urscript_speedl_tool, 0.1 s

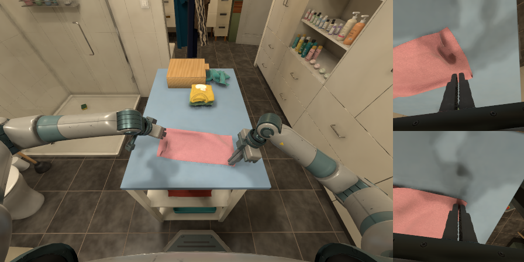R 160 621 336, -31 95 0, 4 1 -100, 4. L -164 572 460, 19 85 50, -93 0 37, 4. Base. Head 0 50. Camera 639, 0 77 64, 100 0 0

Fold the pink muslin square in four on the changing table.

speedl(in_tool([0.000, 0.000, 0.000, 0.00, 0.00, 0.00]), a=5) # right
rq_move(241) # right
speedl(in_tool([0.000, 0.000, 0.000, 0.00, 0.00, 0.00]), a=5) # left
rq_move(241) # left
set_base([0.000, 0.000, 0.00])
set_head([0.00, 0.00])
